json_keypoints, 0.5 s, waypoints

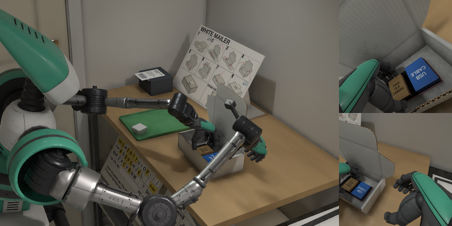R 671 -192 959, -17 48 -86, 98 18 -10, 60, tips 15 9 124, 21 85 125, 4 85 125, -13 85 122, -28 87 109. L 671 26 846, 1 0 -100, -100 -4 -1, 57, tips 15 -7 124, 21 -79 125, 4 -79 125, -13 -78 122, -27 -76 109. Base. Camera -95 -1323 1834, 37 80 -48, 91 -41 2
{"right": {"points": [691.3, -250.1, 1062.6, 631.3, -199.6, 963.4, 710.1, -185.3, 955.5], "thumb": [15.1, 9.3, 124.4], "index": [21.0, 84.9, 125.4], "middle": [3.6, 84.7, 124.8], "ring": [-12.5, 85.3, 121.7], "little": [-27.7, 87.1, 109.3]}, "left": {"points": [669.4, 25.7, 966.0, 632.6, 24.5, 845.4, 709.7, 27.4, 846.5], "thumb": [15.0, -7.0, 124.2], "index": [21.3, -79.1, 125.5], "middle": [3.7, -79.2, 125.2], "ring": [-12.6, -78.0, 121.9], "little": [-27.1, -76.1, 109.4]}, "base": [0.0, 0.0, 0.000]}

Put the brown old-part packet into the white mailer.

{"right": {"points": [691.9, -249.8, 1062.6, 631.7, -199.3, 963.4, 710.7, -185.0, 955.5], "thumb": [15.1, 9.2, 124.3], "index": [20.9, 85.0, 125.3], "middle": [3.7, 84.9, 124.8], "ring": [-12.5, 84.9, 121.7], "little": [-27.6, 87.1, 109.3]}, "left": {"points": [670.2, 26.1, 963.9, 629.2, 24.8, 843.5, 713.4, 28.0, 844.2], "thumb": [15.0, -7.5, 124.4], "index": [21.4, -86.3, 125.6], "middle": [3.7, -86.9, 125.2], "ring": [-12.6, -87.4, 121.9], "little": [-27.3, -89.3, 109.5]}, "base": [0.2, -0.1, 0.000]}
